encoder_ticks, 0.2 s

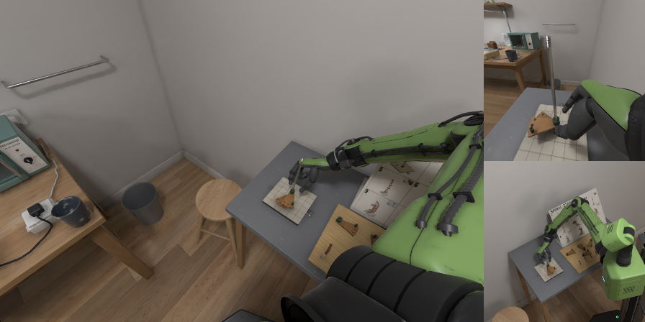R joints -48 100 87 38 110, 398 -413 79, -13 52 -85, 97 24 0, 17, tips 15 24 125, 15 69 126, 6 43 73, -10 41 66. Torso joints 682. Base. Head -29 46. Camera 121 -39 638, 61 -33 -72, -48 -88 0
1500,3182,3032,2478,3298,17,15,24,125,15,69,126,6,43,73,-10,41,66,682,0,0,2048,1723,2570

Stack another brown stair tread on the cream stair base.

1510,3186,2991,2540,3308,17,15,23,125,14,70,126,7,44,74,-10,41,66,682,0,0,2048,1723,2570
